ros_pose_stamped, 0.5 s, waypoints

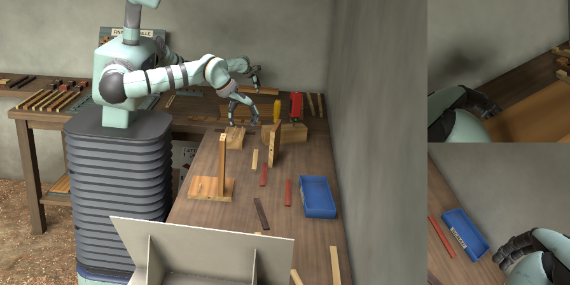R 525 -385 323, 0 0 -100, 97 26 0, 45, tips 13 10 104, 18 68 106, 4 68 105. L 499 713 86, 42 0 -91, 0 -100 0, 60, tips 13 -2 105, 18 -73 105, 4 -74 105. Base. Camera 660 -1798 893, -14 90 -41, 99 16 2
right_pose: {position: {x: 0.5252, y: -0.3851, z: 0.3233}, orientation: {x: 0.609, y: 0.793, z: -0.002, w: 0.000}}
right_gripper: {position: 0.0447}
right_thumb: {thumb_x: 0.0129, thumb_y: 0.0104, thumb_z: 0.1043}
right_index: {index_x: 0.0179, index_y: 0.0678, index_z: 0.1056}
right_middle: {middle_x: 0.0037, middle_y: 0.0676, middle_z: 0.1054}
left_pose: {position: {x: 0.4992, y: 0.7131, z: 0.0865}, orientation: {x: 0.977, y: -0.001, z: 0.214, w: 0.002}}
left_gripper: {position: 0.0597}
left_thumb: {thumb_x: 0.0127, thumb_y: -0.0015, thumb_z: 0.1048}
left_index: {index_x: 0.0179, index_y: -0.0735, index_z: 0.1052}
left_middle: {middle_x: 0.0039, middle_y: -0.0741, middle_z: 0.1049}
base: {forward: 0.0000, left: 0.0000, turn_left: 0.000}

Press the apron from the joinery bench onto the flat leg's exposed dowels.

right_pose: {position: {x: 0.5209, y: -0.3934, z: 0.3225}, orientation: {x: 0.609, y: 0.793, z: 0.002, w: 0.000}}
right_gripper: {position: 0.0444}
right_index: {index_x: 0.0179, index_y: 0.0679, index_z: 0.1056}
left_pose: {position: {x: 0.4960, y: 0.7067, z: 0.0942}, orientation: {x: 0.977, y: -0.002, z: 0.215, w: -0.002}}
left_gripper: {position: 0.0450}
left_thumb: {thumb_x: 0.0139, thumb_y: -0.0224, thumb_z: 0.1046}
left_index: {index_x: 0.0176, index_y: -0.0603, index_z: 0.1043}
left_middle: {middle_x: 0.0039, middle_y: -0.0669, middle_z: 0.1042}
base: {forward: -0.0603, left: -0.0722, turn_left: -0.197}
